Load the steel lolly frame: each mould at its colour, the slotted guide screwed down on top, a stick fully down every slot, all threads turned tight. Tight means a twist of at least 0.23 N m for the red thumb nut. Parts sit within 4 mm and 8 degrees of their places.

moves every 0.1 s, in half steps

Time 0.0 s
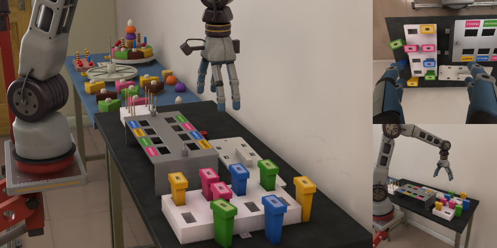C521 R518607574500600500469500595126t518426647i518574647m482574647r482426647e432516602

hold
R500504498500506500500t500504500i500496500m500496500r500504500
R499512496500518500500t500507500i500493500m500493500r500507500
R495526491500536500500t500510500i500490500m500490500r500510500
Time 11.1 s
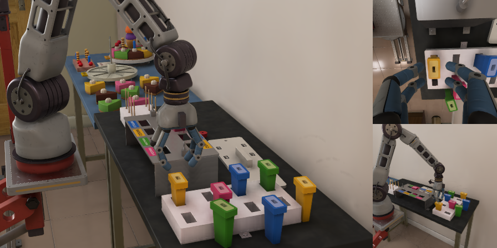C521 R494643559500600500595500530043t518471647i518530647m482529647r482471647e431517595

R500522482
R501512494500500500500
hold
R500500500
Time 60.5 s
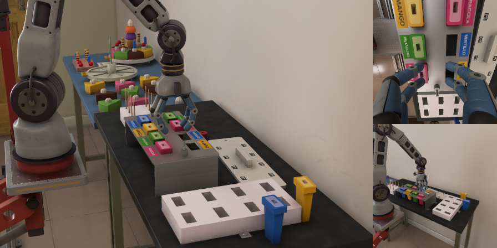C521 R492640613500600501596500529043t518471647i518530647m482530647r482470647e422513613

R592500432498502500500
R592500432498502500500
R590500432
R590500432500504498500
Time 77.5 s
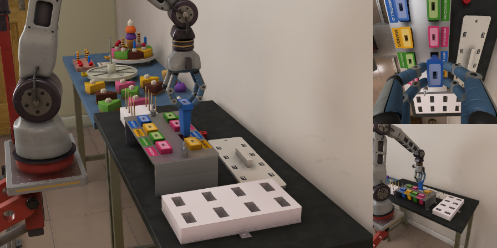C521 R497628631500600500595500531029t518478646i518523646m482523646r482478646e419512617

hold
hold
R498510500
R498524500
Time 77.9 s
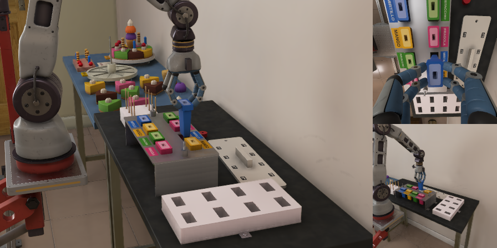C521 R497629631500600500595500531029t518478646i518523646m482523646r482478646e419512617

R498542500
R500554500
R500564500
R500568500
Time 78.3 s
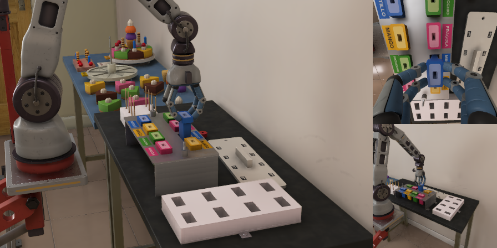C521 R497639631500600500595500531029t518478646i518523646m482523646r482478646e426514618

R500558500
R500544500
R500530500
R500522500
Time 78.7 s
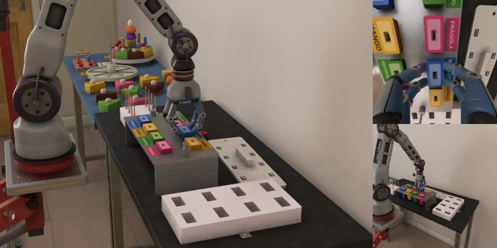C521 R497649631500600500595500531029t518478646i518523646m482523646r482478646e434516620

R500512500
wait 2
Rt500509497i500486495m500486495r500513495
R500498500t500503499i500495499m500495499r500505499
Rt500499500i500501500m500501500r500499500
hold
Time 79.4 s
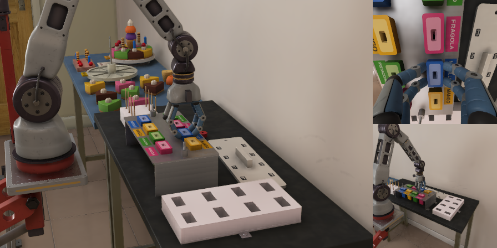C521 R497651631500600500595500531031t518477646i518524647m482524647r482477647e435517620

R500498500t500499500i500501500m500501500
Rr500499500
Rt500497500i500503500m500503500r500497500
Rt500495500i500505500m500505500r500493500
Rr500495500
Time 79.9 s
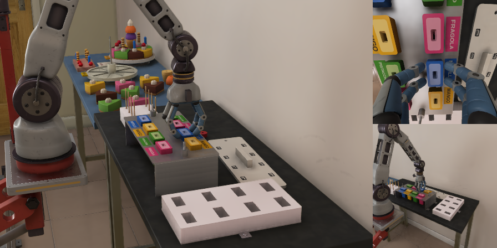C521 R497650631500600500595500531039t518473646i518528647m482528647r482472647e434517620

hold
R500498500m500501500
R500486500
R502472500
